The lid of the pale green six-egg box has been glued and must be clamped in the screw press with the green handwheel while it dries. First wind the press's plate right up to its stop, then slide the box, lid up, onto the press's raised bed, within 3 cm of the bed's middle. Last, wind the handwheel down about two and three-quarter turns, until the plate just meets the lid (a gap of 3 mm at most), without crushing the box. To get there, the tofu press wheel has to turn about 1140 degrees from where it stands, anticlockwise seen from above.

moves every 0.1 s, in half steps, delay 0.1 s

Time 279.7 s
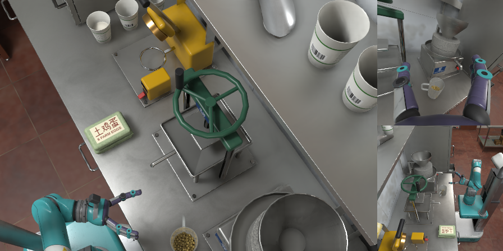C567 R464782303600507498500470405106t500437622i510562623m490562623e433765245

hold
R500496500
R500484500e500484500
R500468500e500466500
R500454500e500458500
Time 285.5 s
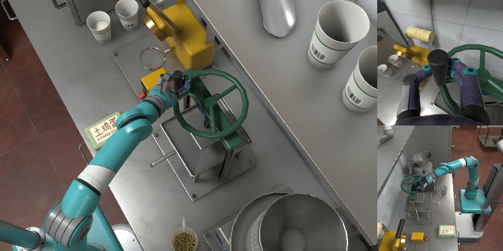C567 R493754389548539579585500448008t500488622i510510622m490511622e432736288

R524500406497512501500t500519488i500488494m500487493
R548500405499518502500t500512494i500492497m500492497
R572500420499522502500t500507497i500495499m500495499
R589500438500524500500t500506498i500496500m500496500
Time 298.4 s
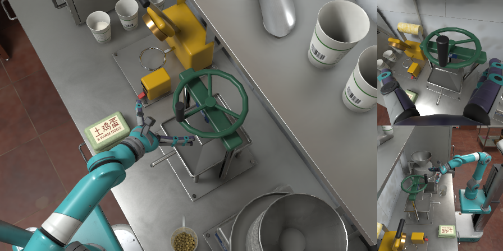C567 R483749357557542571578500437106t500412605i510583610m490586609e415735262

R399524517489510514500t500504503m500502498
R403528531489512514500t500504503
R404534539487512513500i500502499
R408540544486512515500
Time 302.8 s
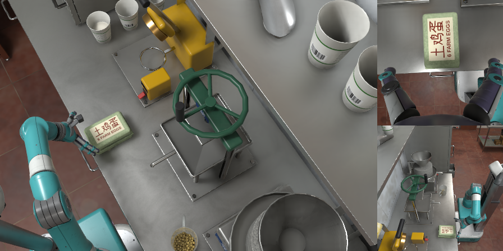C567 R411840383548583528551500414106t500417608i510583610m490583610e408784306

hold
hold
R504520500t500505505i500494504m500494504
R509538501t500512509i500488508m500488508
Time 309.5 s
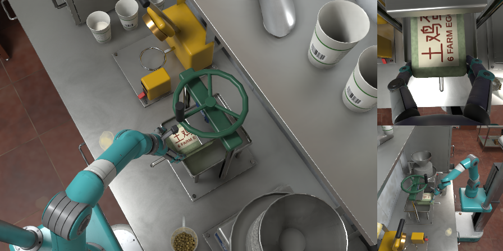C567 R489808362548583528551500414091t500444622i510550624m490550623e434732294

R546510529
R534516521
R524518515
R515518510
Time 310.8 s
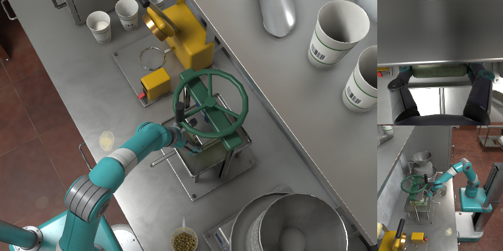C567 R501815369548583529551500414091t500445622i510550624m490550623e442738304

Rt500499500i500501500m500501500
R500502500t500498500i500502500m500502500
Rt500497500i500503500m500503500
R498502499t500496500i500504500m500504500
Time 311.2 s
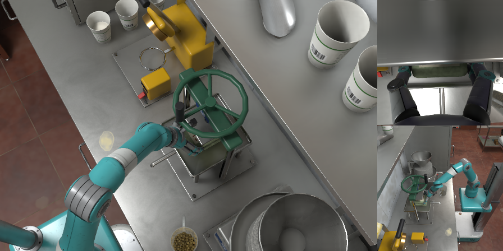C567 R501815369548583529551500414096t500442622i510553623m490553623e442738304

R495500497t500491499i500512499m500513499
R492498495t500486495i500516496m500516496
R480492487t500490495i500513495m500513495
R466486479t500495497
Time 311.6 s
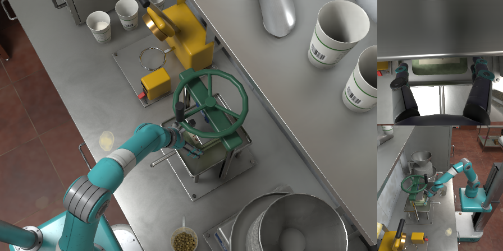C567 R500815368548583529551500414106t500431619i510566621m490566621e441737303

R453478473502500497500i500503498m500503498
R445472467505500492500
R443468466507500488500
R447464469509500486500
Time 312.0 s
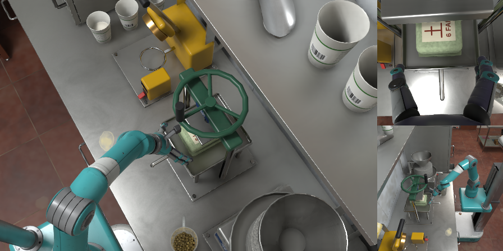C567 R489810362552580531551500414106t500428617i510570619m490570619e434732296

R454464471507500488500
R463468476505500492500
R478482486
hold
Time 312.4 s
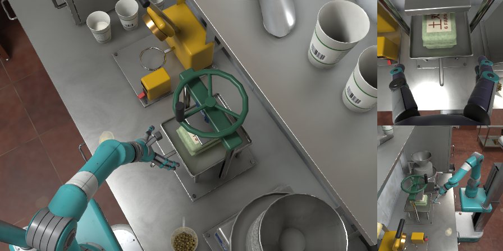C567 R480802357558573535552500414106t500428617i510570619m490571619e426728284

hold
hold
R500478493502498497500t500507504i500496502m500496502
R498452485503496495500t500515505i500489505m500488505
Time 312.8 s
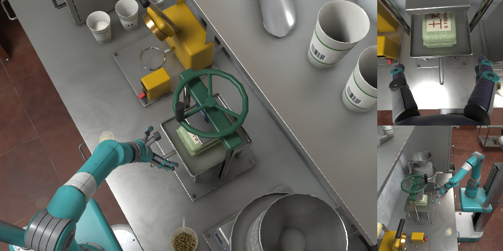C567 R480802356558573535552500414106t500428618i510570619m490570619e426728283

R497432479507492493500i500489504
R496420476509486489500i500490503m500490503
R498408473511482486500t500503500i500488501m500488501
R500400474513480482500i500487501m500488500
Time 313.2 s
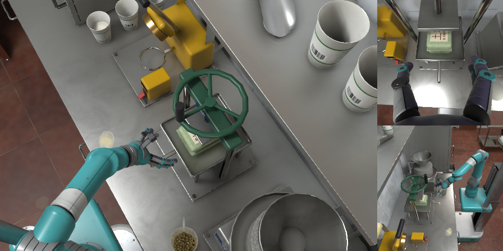C567 R479786352560567544558501419101t500443623i510559623m490558623e421727272

R502396478516480482500t500503500i500488500m500489500
R506394487516478482500t500509500i500488500m500489500
R513398501515478481500t500510500i500489500m500488500
R523406519513480482500t500509500i500488500m500489500
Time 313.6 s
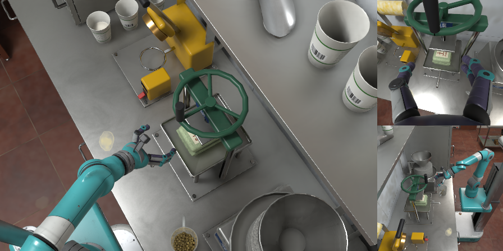C567 R480763349559553561571502429081t500448623i510544623m490544623e413729258

R539434543512484484500t500508500i500495500m500496500
R550464563510488488500t500508500i500495500m500495500
R551490565507492493500t500509500
R548504559t500503500i500499500m500499500
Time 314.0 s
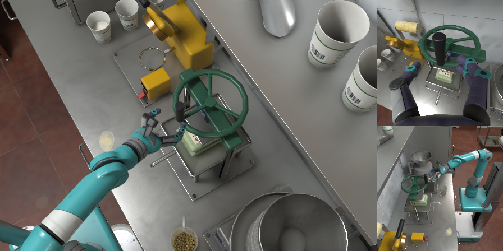C567 R488750359557542571578500438063t500458623i510536623m490536623e416728264

R542510550501498498500t500504500i500494500m500494500
R533514545t500500499i500499500m500499500
R525512535t500503500
R519508526t500500499i500501500m500501500
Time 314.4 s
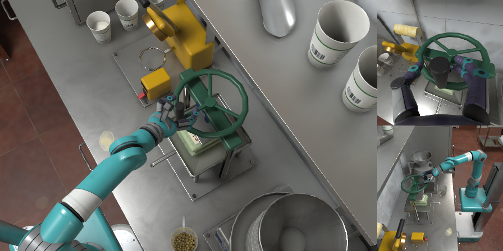C567 R497752369556541572579500439056t500462622i510532623m490533623e424727275

R510506514t500508499i500494499m500494499
Rt500503500i500501500m500501500
hold
Rm500503500
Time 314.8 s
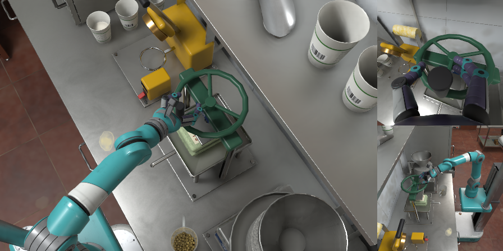C567 R499753372556541572579500439050t500467622i510531623m490531623e427728279

Rt500504500i500495500m500495500
R501500503t500512500i500488500m500488500
R498498506t500512500i500488500m500488500
R499500509t500512500i500488500m500488500
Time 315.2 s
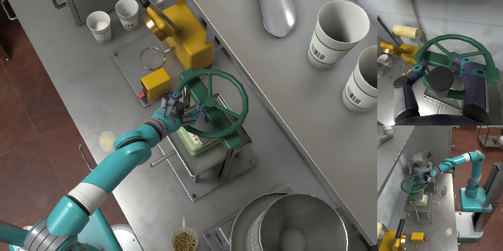C567 R499753372556541572579500439040t500472622i510527623m490527623e427728279

R499500509t500512500i500487500m500488500
R499500509t500512500i500488500m500488500
R500500507t500508497i500493498m500493498
R500500507t500503500i500497500m500497500
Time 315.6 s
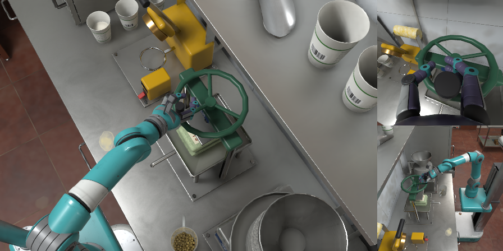C567 R498753374556541572579500439012t500486622i510513624m490513623e427728280

R498500511t500506498i500494498m500495498
R492500523502496501500t500515493i500487495m500488495
R488500542502492501500t500501500i500499500m500499500
R490500565501488498500t500506497i500495498m500495498
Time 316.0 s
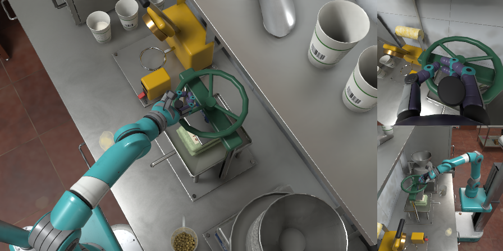C567 R497753378555541573580500440000t500496618i510505621m490506620e428728282

R494500581501488498500t500493504i500505503m500505503
R509500594502488497500i500505502
R527500600505490496500i500506503m500504502
R555500596510496495500i500503501
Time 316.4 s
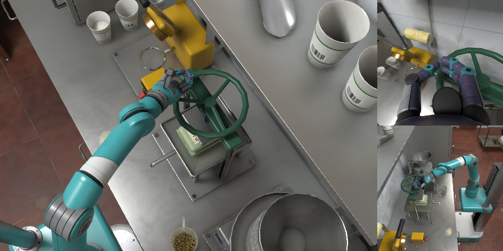C567 R497753396549539578585499447003t500491621i510509623m490509623e434731293

R575498583514502492500i500501500
R590496557518506490500i500499499
R600494533520508487500
R608494505517512487500i500499500
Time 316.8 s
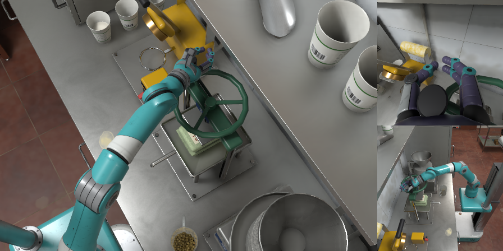C567 R513752411552528580584500445006t500490622i510510623m490510623e446742310

R611496478516516489500
R600496450511516493500
R585496429504518498500
R566498414495518504500
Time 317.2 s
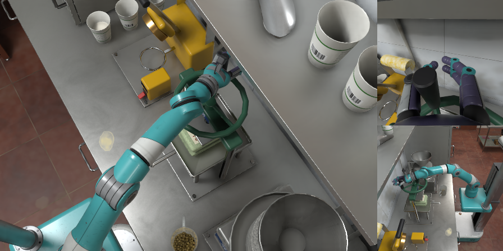C567 R535751405563518576577500436006t500489622i510510623m490510623e456751313

R551502404490518508500
R530502393488516511500t500501500
R511502389487516513500
R489504391489516514500
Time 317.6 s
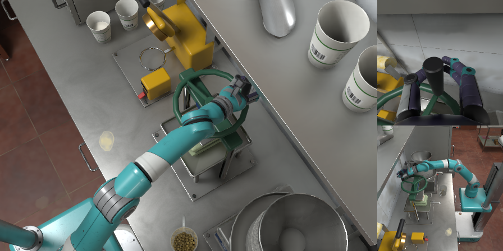C567 R545752384570527566568500427007t500488623i510509623m490510623e457745304

R468504397489512514500t500502499
R446504406490508512500t500503499
R427504421492506509500
R410502441494500506500
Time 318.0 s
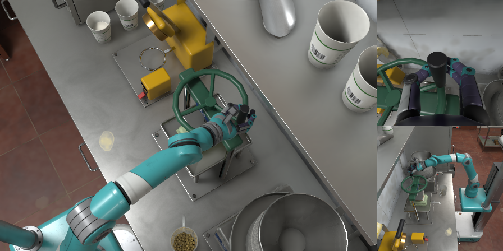C567 R536753363573537558562500422007t500488623i510509623m490510623e445734291

R399502465497494505500t500503499
R394500495498488503500m500496499
R396500522496484502500t500501500m500494498
R407502550499480502500t500499500m500493498
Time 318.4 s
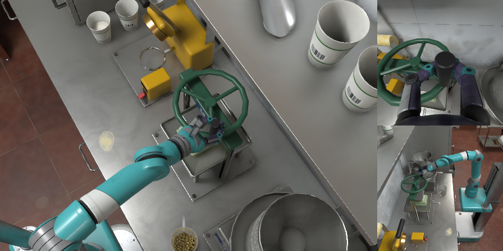C567 R515753357569540561566500425007t500491622i510510623m490514624e429728279

R421502573499476502500m500493498
R438500591499476502500m500494498
R453500600500476500500m500495499
R470500607500478500500m500499500
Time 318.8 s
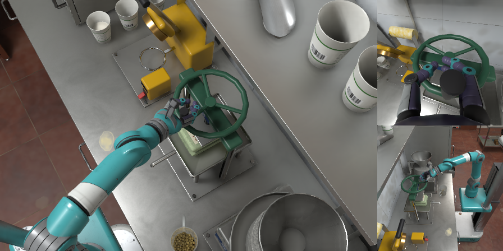C567 R499753373558541571578500437005t500490622i510510623m490508622e427728279

R487500610503480499500m500502501
R509500610506486499500m500503501
R529500604508492495500
R557500593510496495500
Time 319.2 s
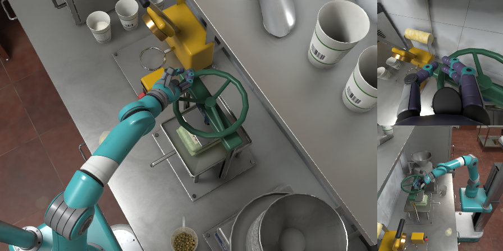C567 R497752397549539578585500447005t500490622i510510623m490509623e434732294

R578498578514500492500
R593496554517506487500
R604494530520510487500
R609494500519514488500
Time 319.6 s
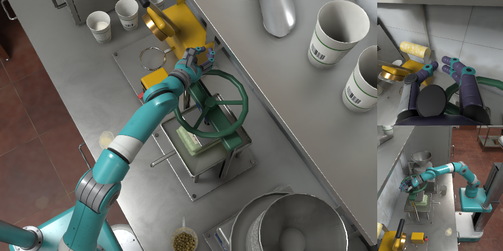C567 R514752411553528580584499445005t500490622i510510623m490509623e446743310

R609494474515516491500
R600494447509516494500
R585498429502516497500
R567500412496518502500
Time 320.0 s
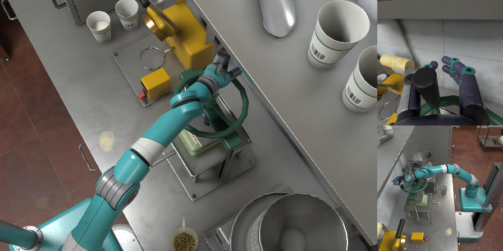C567 R535751405563518576577500436006t500489622i510510623m490509623e456751313

R550502399492518509500t500501500
R526502391490518512500
R508504389486516515500
R487504393486514515500t500502500
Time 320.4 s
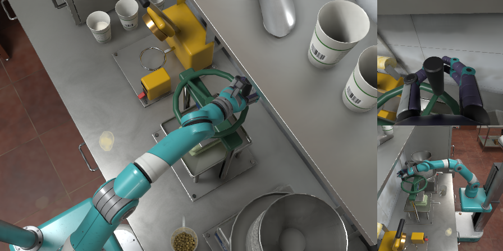C567 R545752383571527566568500427007t500488623i510510623m490509623e456744304

R466504396489512514500
R443504407491510511500
R426502422492506509500t500503499
R409502445494498506500
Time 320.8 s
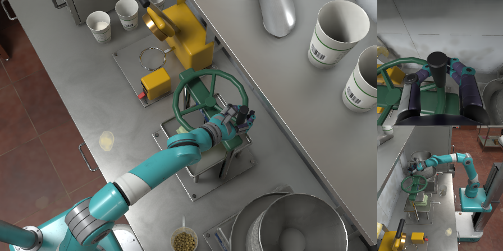C567 R536753362573537557562500421007t500488623i510510623m490510623e445733290

R400502467497494505500
R395500498498488503500t500503499
R396500526499482502500t500500499m500494498
R410502549499480502500t500499500m500493497
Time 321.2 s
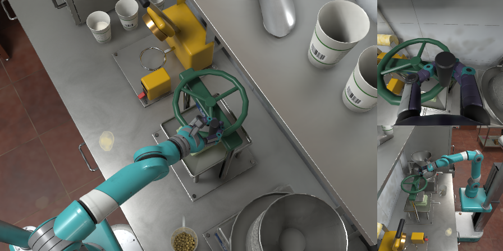C567 R514753357568540561567500425006t500491622i510510623m490514625e429728279

R429500564499480502500m500493498
R447500573499480502500m500494498
R462502571499482502500
R475502565500486500500m500499500
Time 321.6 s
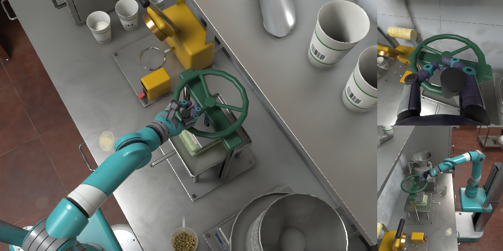C567 R500753371559541570577500436004t500490622i510510623m490508622e426727278

R485500554500488500500m500502501
R491500532
Rm500502501
hold
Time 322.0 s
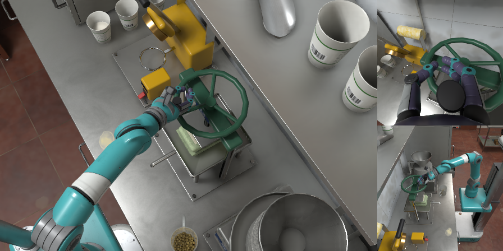C567 R497753380554541574581500441005t500490622i510510623m490508623e429728284

R500500500
R500500504500498500500
R496500521501496498500
R495500542501494498500
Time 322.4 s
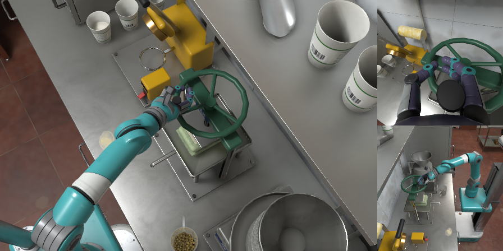C567 R497753381553540574581500442005t500490622i510510623m490509623e429728284

R499500566501492498500
R508500581501490498500
R528500591505492496500
R552500594510496495500
